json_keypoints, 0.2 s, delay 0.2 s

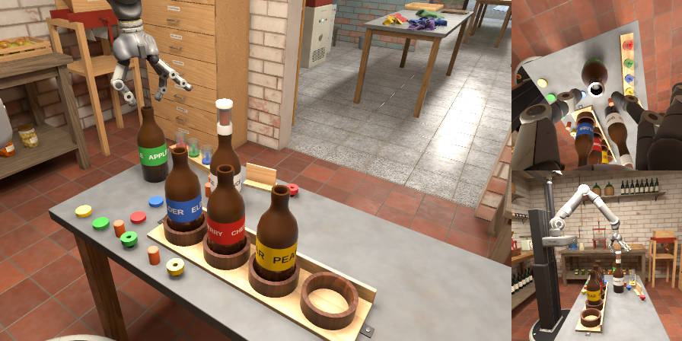R 568 152 258, 5 -2 -100, 95 -31 6, 52, tips 0 -39 176, 30 125 157, 0 37 178, -30 121 160. Camera -15 -685 612, 68 51 -52, 61 -79 3
{"arm": {"points": [561.5, 154.8, 377.6, 533.9, 163.1, 255.7, 602.1, 140.5, 259.9], "thumb": [0.0, -38.6, 175.8], "index": [30.3, 124.5, 156.9], "middle": [0.0, 36.7, 177.7], "ring": [-30.3, 121.4, 160.1]}}

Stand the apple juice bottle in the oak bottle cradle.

{"arm": {"points": [561.4, 154.4, 362.7, 536.2, 162.1, 240.9, 599.8, 141.0, 244.9], "thumb": [0.0, -34.6, 175.8], "index": [30.3, 124.7, 156.7], "middle": [0.0, 32.7, 177.7], "ring": [-30.3, 124.7, 157.2]}}
